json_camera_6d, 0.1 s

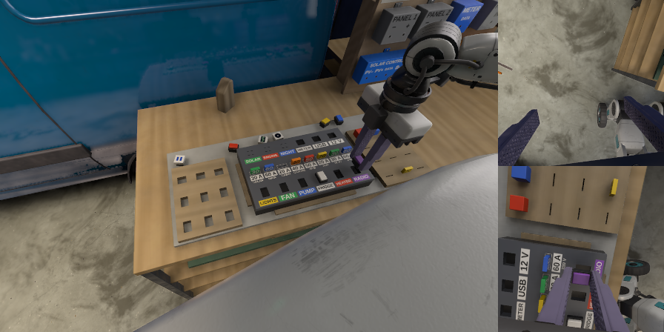R 268 -16 535, 0 59 81, 27 77 -57, 28. L -484 147 175, 0 60 80, 77 -51 38, 128. Base. Head -28 53. Camera 504, 0 -60 -80
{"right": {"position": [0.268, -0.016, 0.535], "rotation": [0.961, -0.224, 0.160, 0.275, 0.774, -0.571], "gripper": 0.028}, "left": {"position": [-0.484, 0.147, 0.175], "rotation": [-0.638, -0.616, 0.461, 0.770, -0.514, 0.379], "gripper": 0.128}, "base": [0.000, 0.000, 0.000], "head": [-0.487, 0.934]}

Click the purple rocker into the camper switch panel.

{"right": {"position": [0.270, -0.010, 0.539], "rotation": [0.963, -0.217, 0.161, 0.270, 0.772, -0.575], "gripper": 0.000}, "left": {"position": [-0.485, 0.147, 0.176], "rotation": [-0.638, -0.616, 0.461, 0.770, -0.513, 0.379], "gripper": 0.128}, "base": [0.000, 0.000, 0.000], "head": [-0.488, 0.933]}
